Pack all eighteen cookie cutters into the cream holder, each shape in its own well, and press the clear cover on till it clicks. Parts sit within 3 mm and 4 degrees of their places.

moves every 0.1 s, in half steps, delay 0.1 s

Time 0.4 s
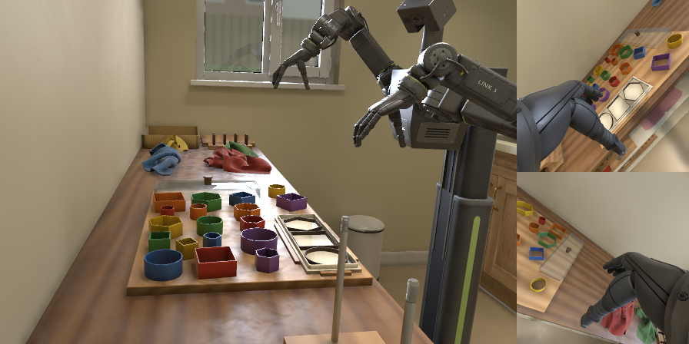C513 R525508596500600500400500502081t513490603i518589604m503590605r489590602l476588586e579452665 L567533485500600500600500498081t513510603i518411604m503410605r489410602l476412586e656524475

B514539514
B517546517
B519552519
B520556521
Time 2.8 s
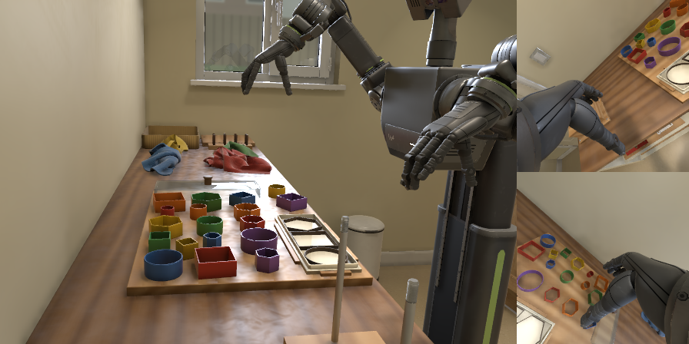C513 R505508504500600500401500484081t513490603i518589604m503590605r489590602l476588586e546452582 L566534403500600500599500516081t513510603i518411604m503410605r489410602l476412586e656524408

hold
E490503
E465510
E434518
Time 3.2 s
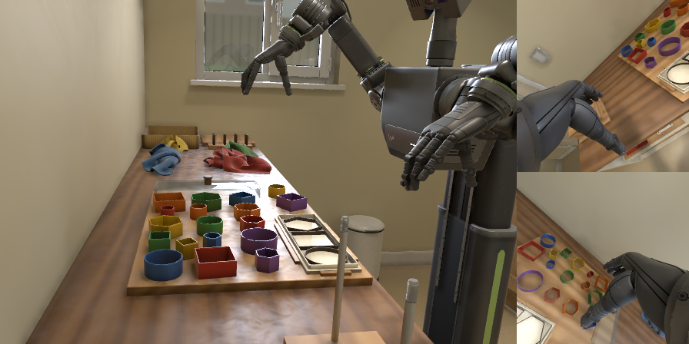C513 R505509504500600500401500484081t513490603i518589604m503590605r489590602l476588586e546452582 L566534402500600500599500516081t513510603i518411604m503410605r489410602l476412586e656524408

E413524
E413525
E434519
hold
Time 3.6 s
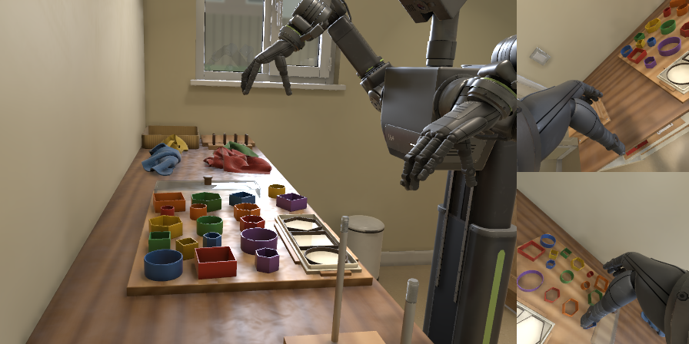C513 R505509504500600500401500484081t513490603i518589604m503590605r489590602l476588586e546452582 L566534402500600500599500516081t513510603i518411604m503410605r489410602l476412586e656524408

hold
hold
hold
hold
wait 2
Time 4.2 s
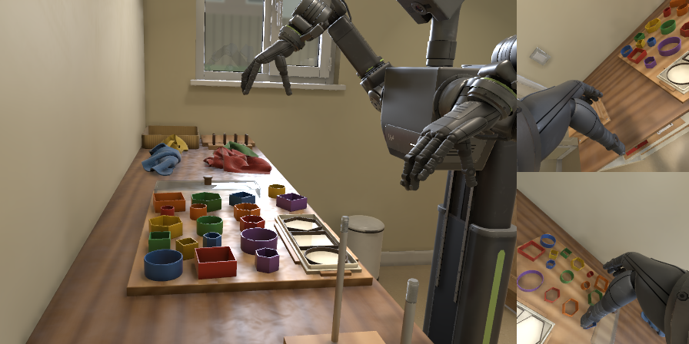C513 R505509504500600500401500484081t513490603i518589604m503590605r489590602l476588586e546452582 L566534402500600500599500516081t513510603i518411604m503410605r489410602l476412586e656524408

hold
Li501500500r500509501l500502501
Lm501500500r500536496l502520506
Li502500500m502500500r502554473l505545497
Lr502544457l506552473
Lr502520462l504533460
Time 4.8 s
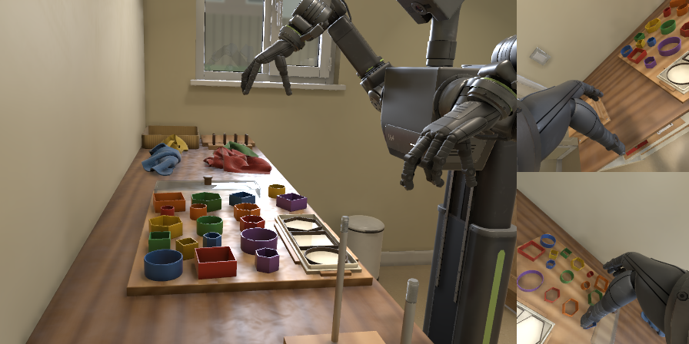C513 R505509504500600500401500484081t513490603i518589604m503590605r489590602l476588586e546452582 L566534402500600500599500516081t513510603i519411604m505410605r490457588l479446589e656524408

hold
Ll500500488
Lr500500498l500499497
Lr500500498l500500498
Ri501500500r500491501l500498501
Rm501500500r500464495l502480506 Lr500500498
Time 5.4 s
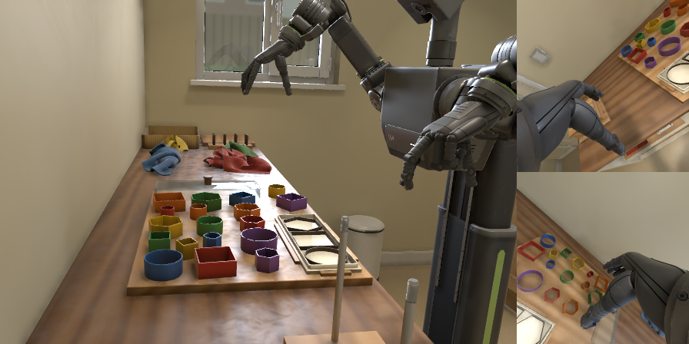C513 R505509504500600500401500484081t513490603i518589604m503590605r489590602l476588586e546452582 L566534402500600500599500516081t513511603i520411604m505410605r491467558l482467551e656524408

Ri502500500m502500500r502446473l505455497
Rr502457456l506448473
Rr502480463l503468461
Rl501489471
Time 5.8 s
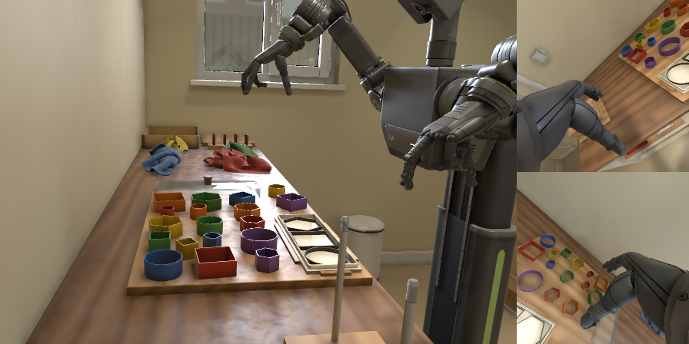C513 R505509504500600500401500484081t513490603i520589604m505590605r491536578l481543583e546452582 L566534402500600500599500516081t513511603i520411604m505410605r491467556l482468550e656524408

Rl500500486
Rr500500496l501500495
hold
Rr500501497 L501502502502500500500
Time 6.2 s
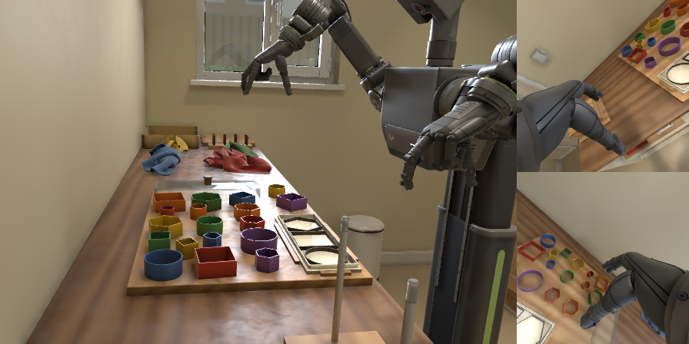C513 R505509504500600500401500484081t513489603i520589604m505590605r491533559l482532552e546452582 L566534402500600500599500516081t513511603i520411604m505410605r491467556l482468550e656524408

Rr500500499 L500506502506502501500
Rr500500499 L496514499510502502500e496518501
L494520500515504504500e491530502
L490528499519504505500e489542503
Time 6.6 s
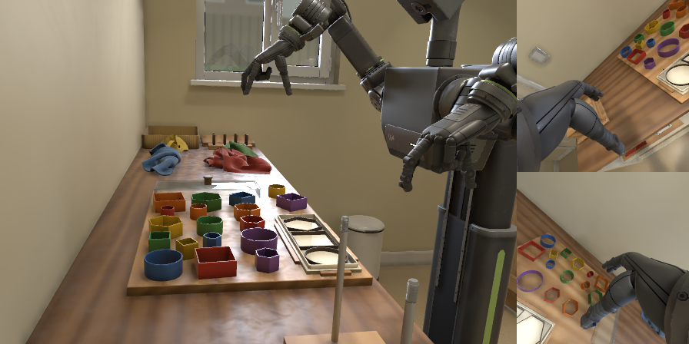C513 R505509504500600500401500484081t513489603i520589604m505590605r492534556l482532551e546452582 L566535402500600503599500515081t513511603i520411604m505410605r491467556l482468550e656525408

L485536502525506506500e485544502
L478544505529508509500e481550503
L471552509532510510500e476562506
L461558515536512513500e467570508
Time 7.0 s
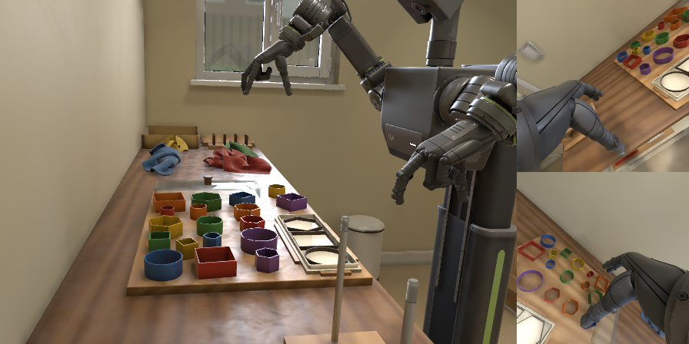C513 R505509504500600500401500484081t513489603i520589604m505590605r492534556l482532550e546452582 L564540402497599515599501512081t513511603i520411604m505410605r491467556l482468550e653531409

L451564522540516514500e457572507
L440568532541518517500e448576509
L429570544543522517500e436578508
L415568559544526520500e423578509
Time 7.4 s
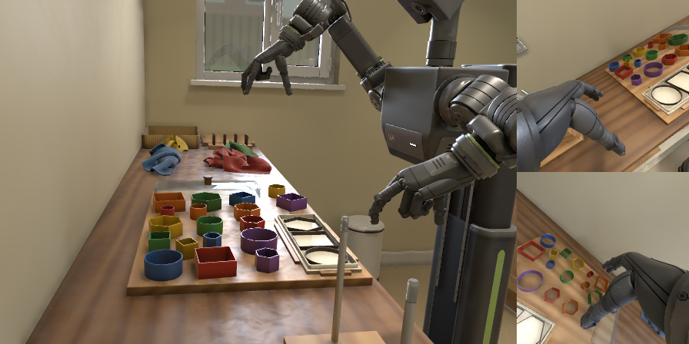C513 R505509504500600500401500484081t513489603i520589604m505590605r492534556l482532550e546452582 L556550406492593536600506505081t513511603i520411604m505410605r491467556l482468550e647542410

L402566574544530520500e411576510
L392562590542534521500e398572513
L383554608540536521500e384564516
L375546623536540520500e374554517
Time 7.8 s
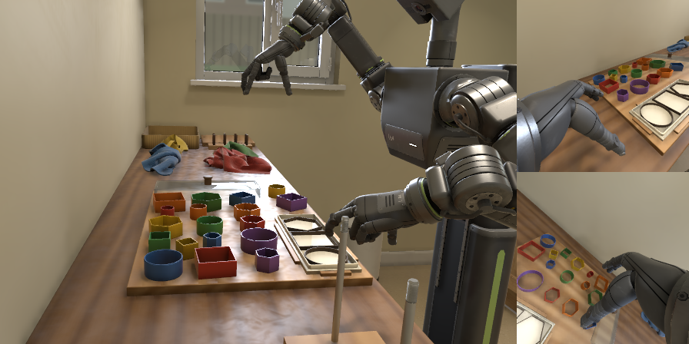C513 R505509504500600500401500484081t513489603i520589604m505590605r492534556l482532550e546452582 L541561416491580559598517492081t513511603i520411604m505410605r491467556l482468550e634554411

L371536638532542521500e364542516
L373526649526544519500e357528517
L379516657518544517500e353512518
L386508661510546517500e350494519
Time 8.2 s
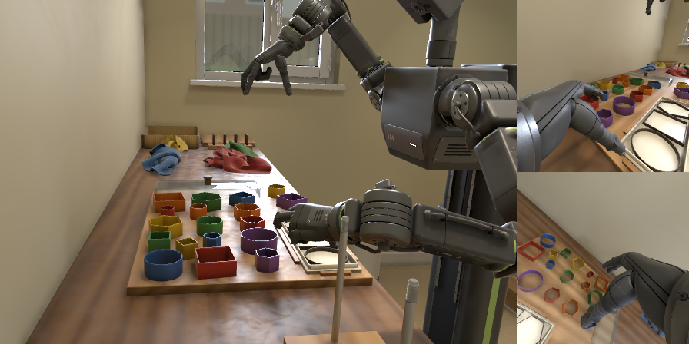C513 R505509504500600500401500484081t513489603i520589604m505590605r492534556l482532550e546452582 L521567437500567575592529474081t513511603i520411604m505410605r491467556l482468550e613562413

L397504657502544515500e350476519
L406502649494542515500e354458520
L417502638486540515500e361442520
L424502619478536515500e369428520
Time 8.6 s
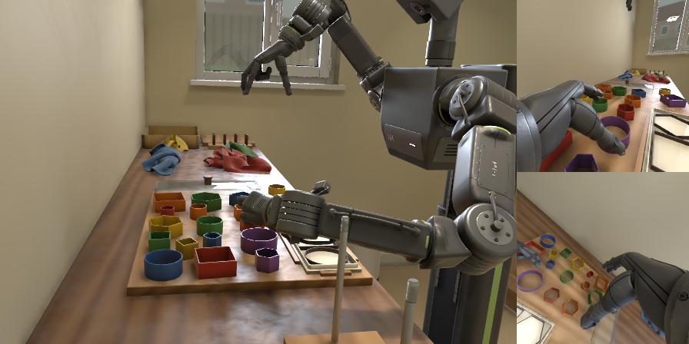C513 R505509504500600500401500484081t513489603i520589604m505590605r492534556l482532550e546452582 L504569462514564576580538453081t513511603i520411604m505410605r491467556l482468550e589560417

L432504596469532515500e380416519
L437504568463526517500e390406517
L440502542458522518500e402400518
L440500516456518520500e415394517
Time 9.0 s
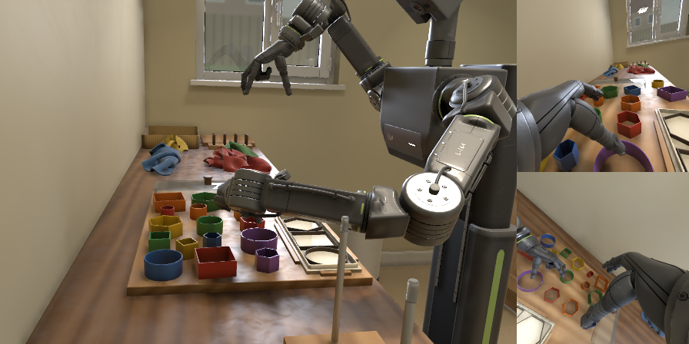C513 R505509504500600500401500484081t513489603i520589604m505590605r492534556l482532550e546452582 L493570479523575563566535433081t513511603i520411604m505410605r491467556l482468550e569548420

L440494493454512519500e427394518
L440488470451508521500e440394518
L440480452451504521500e450396518
L443472440453502521500e458402518
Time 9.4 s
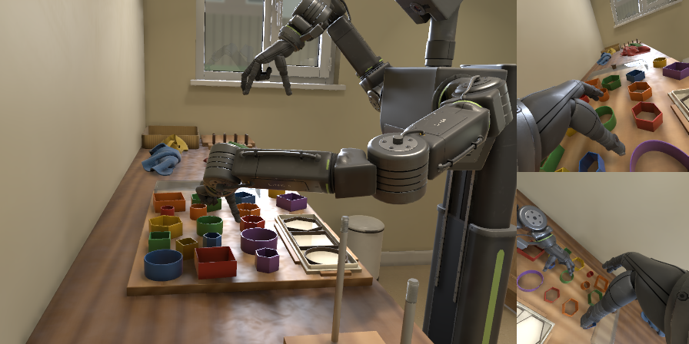C513 R505509504500600500401500484081t513489603i520589604m505590605r492534556l482532550e546452582 L483571479520589541556524421081t513511603i520411604m505410605r491467556l482468550e557531422

L446464430456500520500e468410519
L452458430460498519500e480418515
L458456431464496518500e484428512
L465456437469496517500e491438512
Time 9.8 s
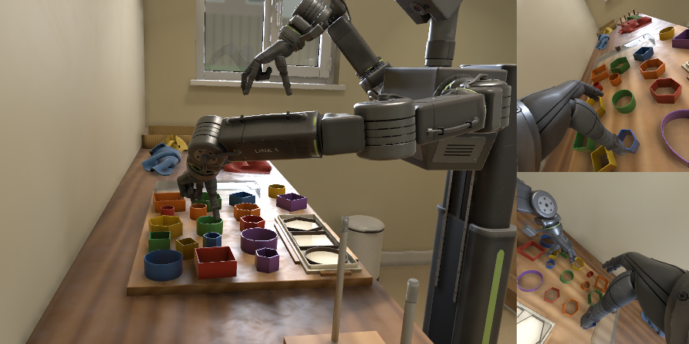C513 R505509504500600500401500484081t513489603i520589604m505590605r492534556l482532550e546452582 L474567468510598518554510416081t513511603i520411604m505410605r491467556l482468550e552516424

L473460445474496514500e491452510
L480466458481498512500e491462510
L487476472486498507500
L494486484
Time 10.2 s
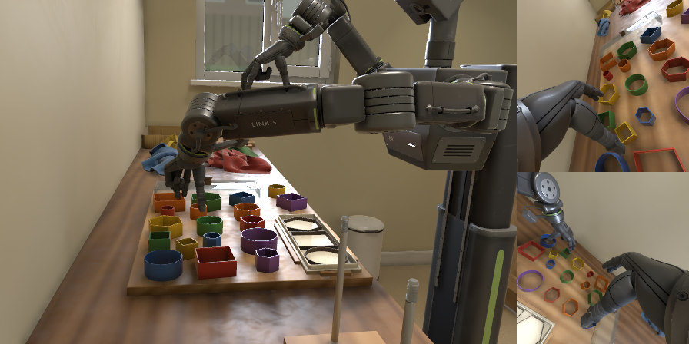C513 R505509504500600500401500484081t513489603i520589604m505590605r492534556l482532550e546452582 L468561458502600504555502416081t513511603i520411604m505410605r491467556l482468550e551508425

hold
hold
hold
hold
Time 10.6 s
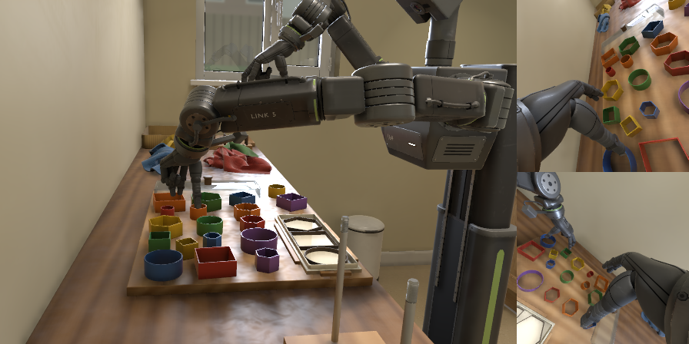C513 R505509504500600500401500484081t513489603i520589604m505590605r492534556l482532550e546452582 L467559455500600500555500417081t513511603i520411604m505410605r491467556l482468550e550506426

hold
hold
L505496503
hold
hold
hold
L503498503
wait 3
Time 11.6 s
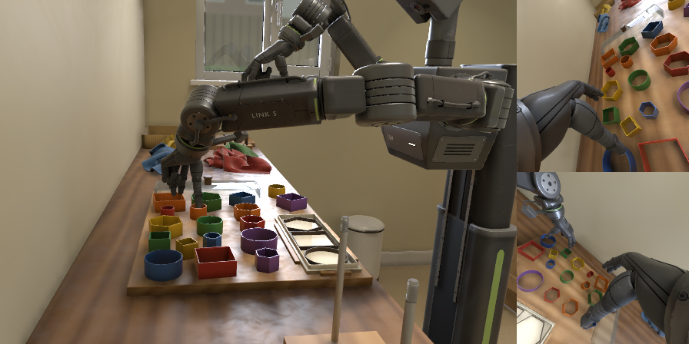C513 R505509504500600500401500484081t513489603i520589604m505590605r492534556l482532550e546452582 L467559456500600500555500417081t513511603i520411604m505410605r491467556l482468550e551505426

R504500501499502498500
R508506492490506491500
R516514477476514479500e488512497
R526520457458524462500e483516496
R535522437442538444500e477522494
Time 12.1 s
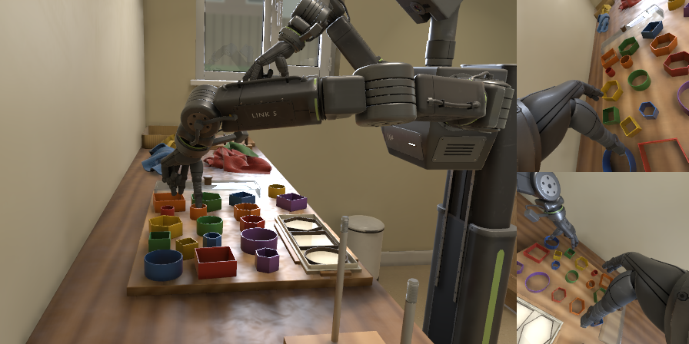C513 R507510502507600493401506488081t513489603i520589604m505590605r492534556l482532550e545453582 L467559456500600500555500417081t513511603i520411604m505410605r491467556l482468550e551505426

R540518415424554425500e469530492
R541506399413570405500e463538492
R529484386401590386500e456544493
R508462380396608366500e453552492
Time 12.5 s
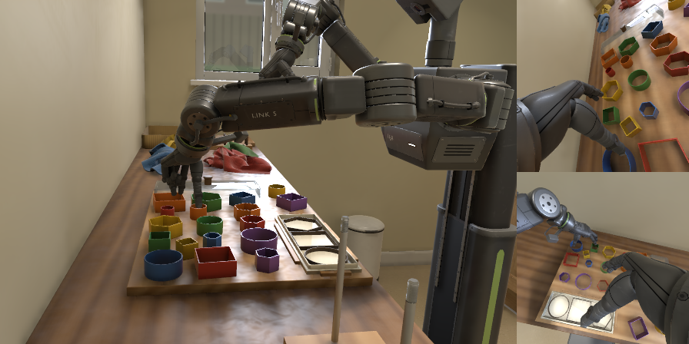C513 R514512486536578449411545507081t513489603i520589604m505590605r492534556l482532550e542456580 L467559456500600500555500417081t513511603i520411604m505410605r491467556l482468550e551505426

R474440386395624347500e451558491
R429428399396638327500e449566491
R379430425397646308500e449572491
R331446459396652294500
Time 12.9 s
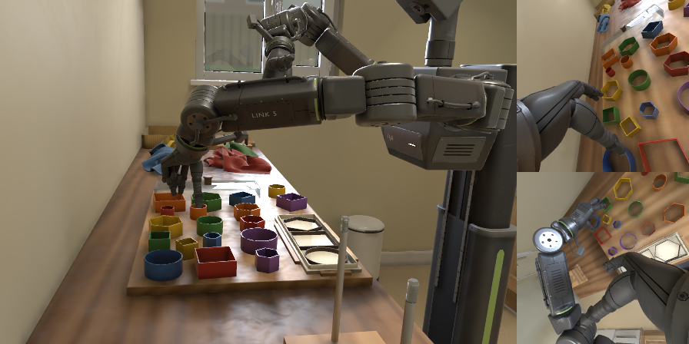C513 R509501466517506402482598502081t513489603i520589604m505590605r492534556l482532550e535464578 L467559456500600500555500417081t513511603i520411604m505410605r491467556l482468550e551505425

R290478498394656285500
R263518540391660280500
R256568580387662283500
R272616615384666293500
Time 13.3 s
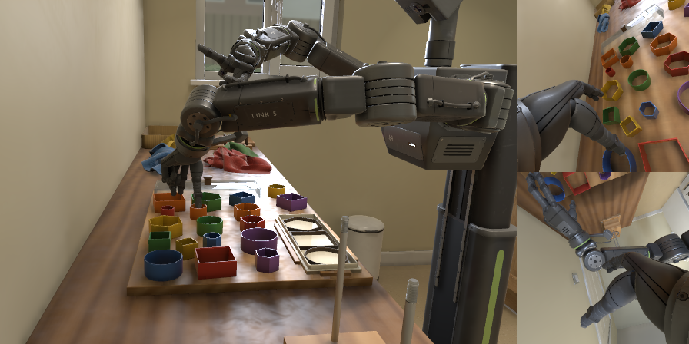C513 R473497465425490434554548431081t513489603i520589604m505590605r492534556l482532550e527476576 L467559456500600500555500417081t513511603i520411604m505410605r491467556l482468550e551505425

R307660640387668306500e466598479
R356690651396668320500e473596477
R412702649407662340500e478588474
R464696631422650360500e486578476
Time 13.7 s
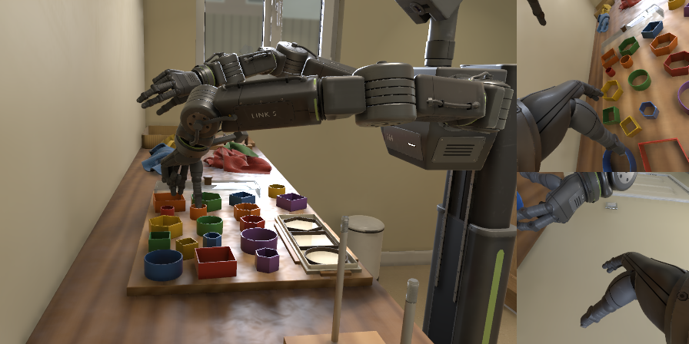C513 R442523488423564498475468409081t513489603i520589604m505590605r492534556l482532550e522490573 L467559456500600500555500417081t513511603i520411604m505410605r491467556l482468550e551505425

R503676608439632383500e489570477
R526646585455610404500e493558480
R534610562468586426500
R530576543480562447500
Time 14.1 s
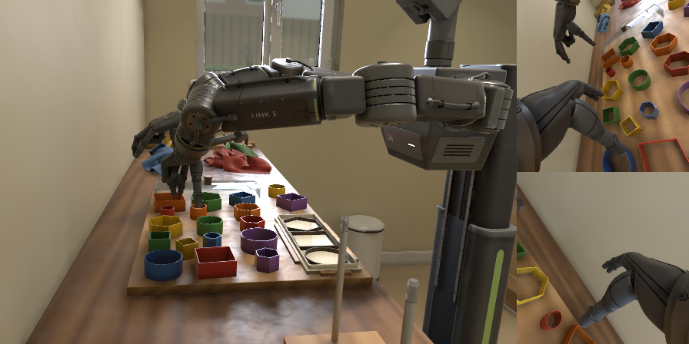C513 R442552505481598504409484462081t513489603i520589604m505590605r492534556l482532550e520501571 L467559456500600500555500417081t513511603i520411604m505410605r491467556l482468550e551505425

R521542524
R513518512496518484500
R507506506
hold
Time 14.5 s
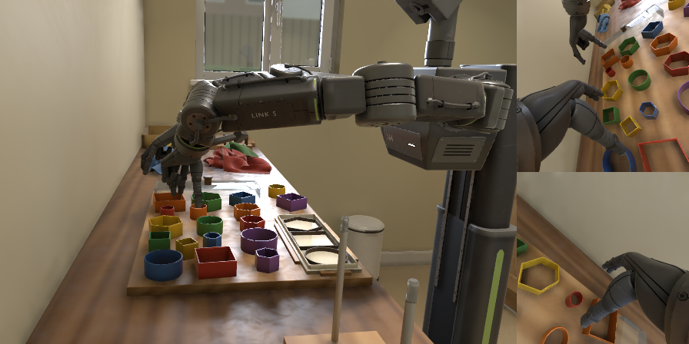C513 R446559509500600500401500483081t513489603i520589604m505590605r492534556l482532550e519505570 L467559456500600500555500417081t513511603i520411604m505410605r491467556l482468550e551505425

hold
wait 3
R505498503
R507496504
hold
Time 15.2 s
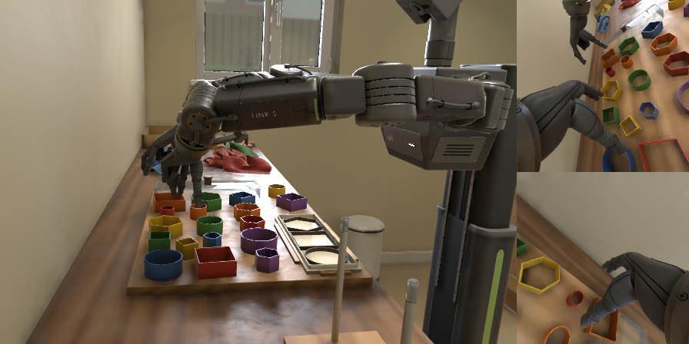C513 R446559509500600500401500484081t513489603i520589604m505590605r492534556l482532550e519505570 L467559456500600500555500417081t513511603i520411604m505410605r491467556l482468550e551505425

hold
hold
R501500502i500499501 Li500501500
R501504502t500506501i500491501m500494500 L503504503t500494501i500509501m500506500
R501510502t500511501i500486501m500488500 L503508503t500489501i500514501m500512500
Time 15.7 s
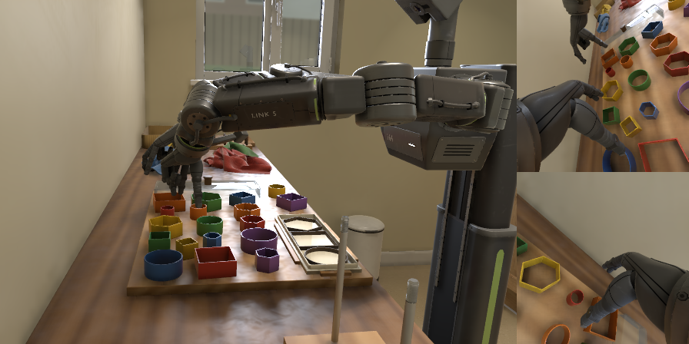C513 R446559509500600500401500484081t513489603i520589604m505590605r492534556l482532550e519505570 L467559456500600500555500417081t513511603i520411604m505410605r491467556l482468550e551505425

R503518503t500511501m500488500 L503516503t500489501i500514501m500512500
R503524503t500512500i500490499m500488500 L504522501t500488500i500511500m500512500
R503530503t500510500i500496500m500493500 L504528501t500490500i500504500m500507500
R501534502t500505500i500495500m500495500 L502532500500500502500t500495500i500503500m500505500
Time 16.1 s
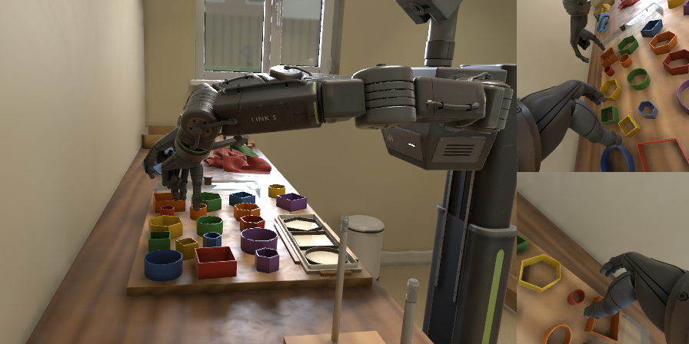C513 R446562509501600500401500484061t513502605i520574605m505576605r492534556l482532550e519506570 L467561456501600500555500417060t513498605i520428606m505424605r491467556l482468550e551507425

R501536502t500502500i500498500m500499500 L501534502t500498500i500501500m500501500
R501538502t500506500i500495500m500497500r500500499l500501499 L503536503t500494500i500504500m500503500r500499498l500499499
R502538500t500501500i500499500m500499500r500501500 L503536503t500498500i500501500r500500499
R504538501500500502500t500506500i500497500m500496500r500500499l500500499 L504536501t500497500i500501500
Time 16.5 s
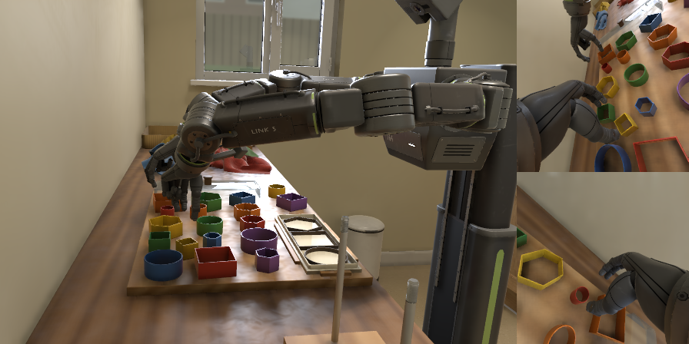C513 R446567509500600500401500484050t513508605i520569605m505572605r492534555l482533550e519510570 L467567456500600500555500417050t513492605i520431606m505428605r491466556l482467550e551510426

R503534503t500499500i500501500m500499500r500500501l500500501 L504532501t500501500i500499500l501500501
R503530503 L504528501
R503524503i500502500 L503522503e491510512
R501520502 L501516502
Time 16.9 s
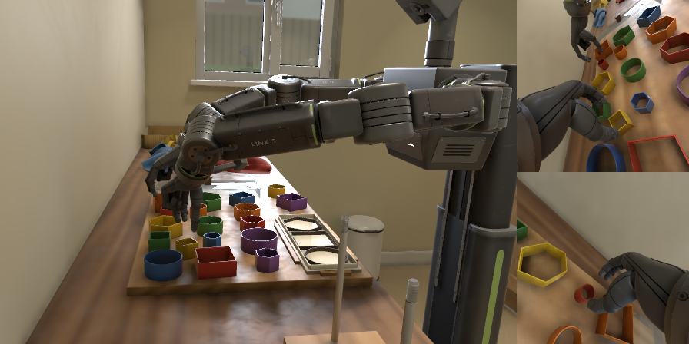C513 R446573509500600500401500484046t513511605i520568605m505569605r492534556l482533550e519513569 L467572456500600500555500417047t513490605i520431606m505430605r492467555l482467550e550513426

R501522502
R503530503
R503538503
R503538503t500503500i500497500m500497500e501522482
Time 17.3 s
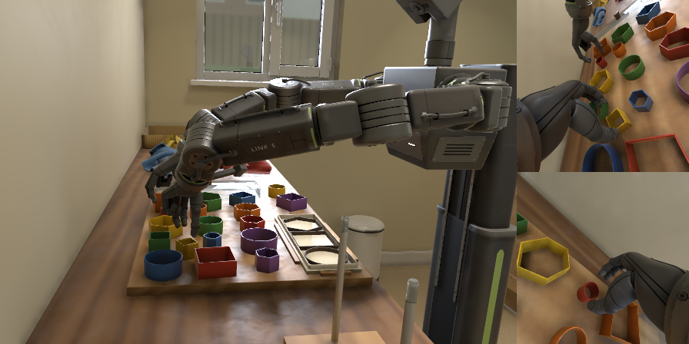C513 R446577509500600500401500484047t513510605i520569605m505570605r492534556l482533551e519515568 L467575456500600500555500417047t513490605i520431606m505430605r492467555l482467550e550513427

R504532501t500509500i500492500m500491500
R504522501t500512500i500488500m500488500
Rt500511500i500488500m500488500
R503504503t500503499i500498499m500498499r500500499l500500499
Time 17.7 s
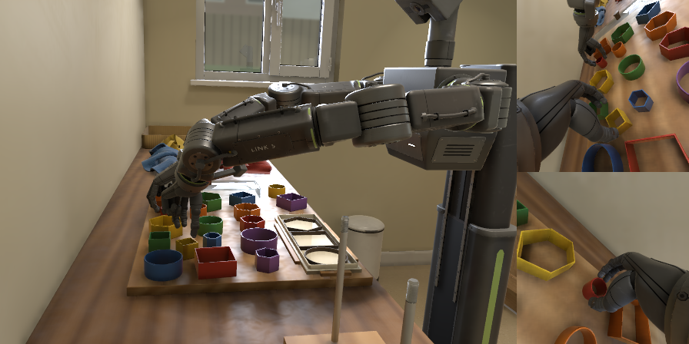C513 R446583509500600500401500483033t513517605i520562605m505562605r492534556l482533551e520518567 L467575456500600500555500417047t513490605i520431606m505430605r492467555l482467550e550514427

Rt501507498i499498499m500498498r500500498l500500498
Rt501512497i499497499m500497498r500500497l501500498
Rl501500498
R503498503i500494499m500495499r500500498l501500498
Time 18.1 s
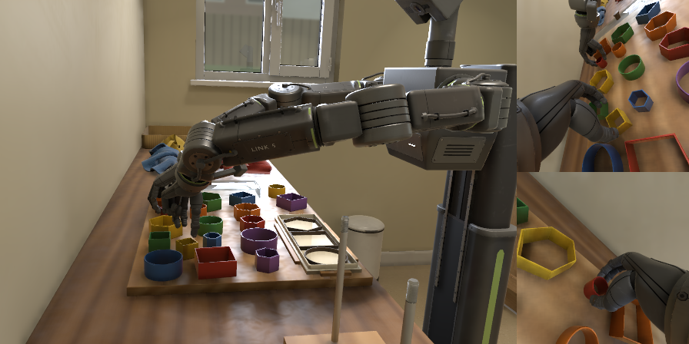C513 R446583509500600500401500484028t513519604i520560605m505560605r492534554l482533549e520518566 L467575456500600500555500417047t513490605i520431606m505430605r492467555l482467550e550514427

R503490503r500500498
R503478503i499493499r500500498l500500498
R501456502r500500498l500500498
R506442500
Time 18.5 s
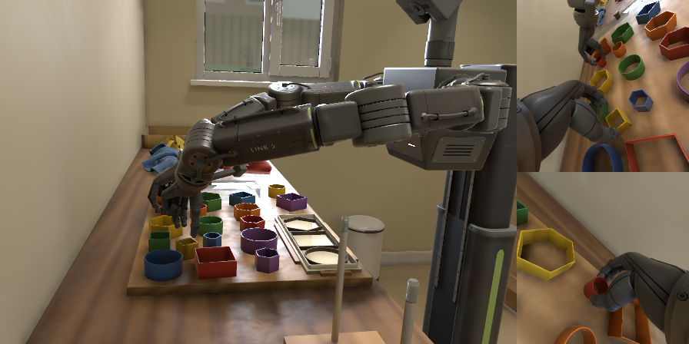C513 R446582509500600500401500484028t513519604i520560605m505559605r492534551l482533546e520518567 L467575456500600500555500417047t513490605i520431606m505430605r492467555l482467550e550514427

R526444488500496500500t501511498r500500498l500500498
R548456475502492500500
R576468460500488500500e498466514 Le496502507
R598474447500484500500r500501498l500501499e499466512
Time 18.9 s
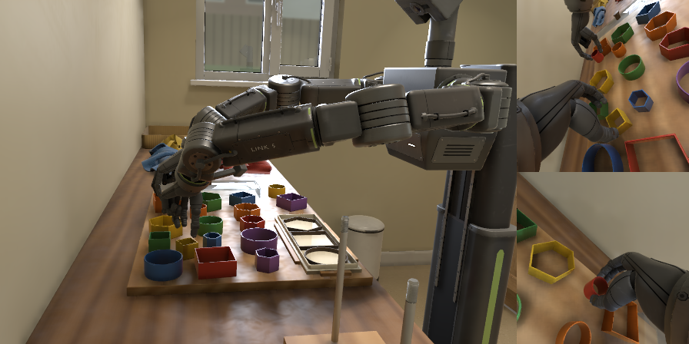C513 R450574507499600500402499481028t513519604i520560605m505559605r492533549l482533544e519513570 L467575456500600500555500417047t513490605i520431606m505430605r492467555l482467550e550514427

R613480438500482500500e500468506
R620484436500482498500e501476496
R621486432500482498500e502482486
R623488432500482498500e502486478 L504498501
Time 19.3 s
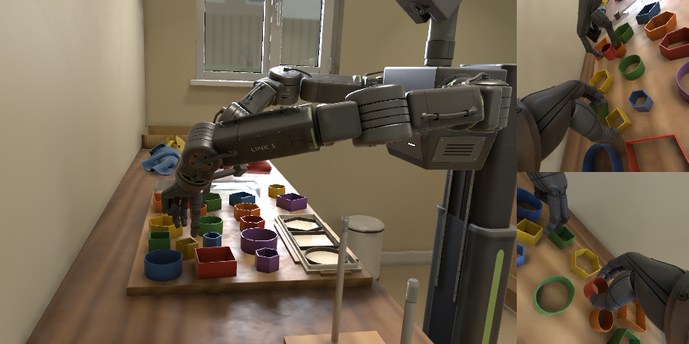C513 R467571497499600500404499472028t513519604i520560605m505559605r492534548l482534544e519507572 L467575456500600500555500417047t513490605i520431606m505430605r492467555l482467550e550514427

R623490432500480498500e503484472
R623492432500480498500
R623496432500480498500
R623496432500482500500
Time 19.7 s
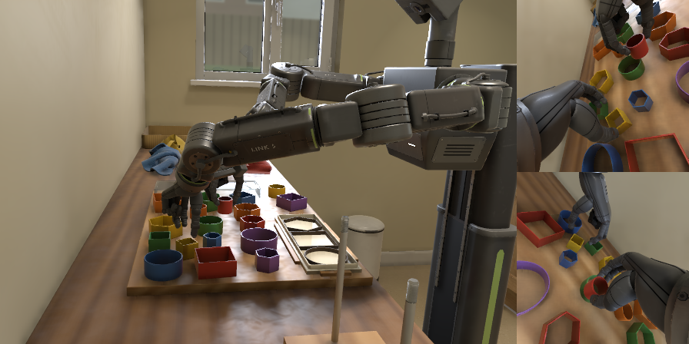C513 R486569486499600500407499463028t513519604i520560605m505559605r492534548l482534544e519504568 L467575456500600500555500417047t513490605i520431606m505430605r492467555l482467550e550514427

R623498432498482500500
R623500432498482500500e511498441
R623500432500480498500e514500439
R623502432500480498500e514526439
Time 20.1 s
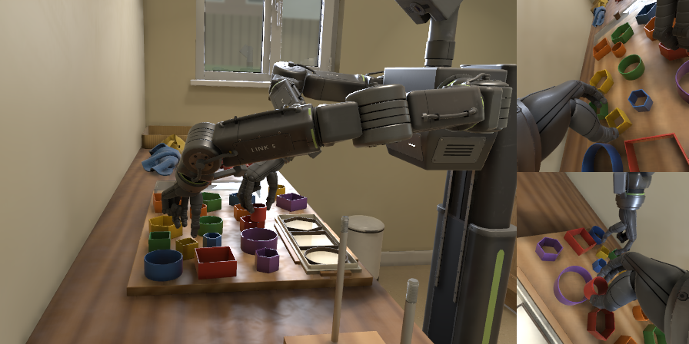C513 R505569475499600500411499454028t513519604i520560605m505559605r492534548l482534544e521504560 L467575456500600500555500417047t513490605i520431606m505430605r492467555l482467550e550514427

R623504432500480498500e514560439
R620506434500482500500e517582442
R612508440498482500500e521572441
R601508445498482500500
